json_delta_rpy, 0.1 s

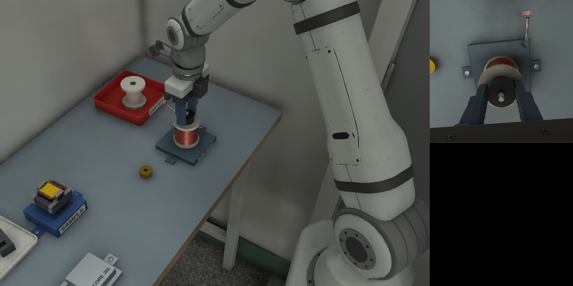R 489 -297 96, 0 0 -100, -20 -98 0, 35. Base. Camera 188 480 821, 20 -69 -70, -94 -33 5

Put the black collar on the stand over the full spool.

{"arm": {"grip": 0.47}}
